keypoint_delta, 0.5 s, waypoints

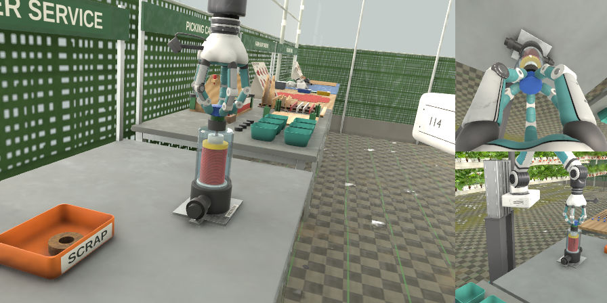R -9 119 776, 0 100 0, 70 0 71, 34, tips 0 -26 145, 23 -8 146, 13 20 146, -16 20 145, -24 -9 146. Base. Camera 353, 2 27 96, 100 -9 0

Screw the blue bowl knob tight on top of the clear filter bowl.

R501498500480500552518499448t500499500i501500500m501500500r500501500l499500500 B500500500
